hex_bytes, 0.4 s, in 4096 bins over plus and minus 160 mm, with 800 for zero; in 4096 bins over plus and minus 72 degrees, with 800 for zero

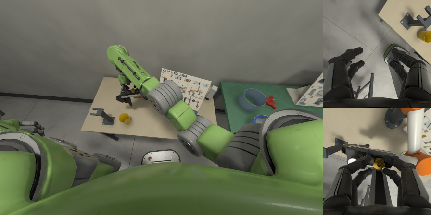R -195 578 430, 0 100 -1, 96 1 29, 25, tips 19 -20 147, 18 21 147, -18 22 146, -18 -20 146. L -630 532 115, 0 100 0, 85 0 52, 65, tips 18 40 146, 18 -40 146, -18 -40 146, -18 40 146. Base. Camera 1651, 0 89 45, 100 0 0

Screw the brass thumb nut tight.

7FB8027D57FA80A3A6D1E80080C7FF8007FF7FF8007E28008008088007FC8037FD8008008007B5800800800800800800800800800800800800800800800
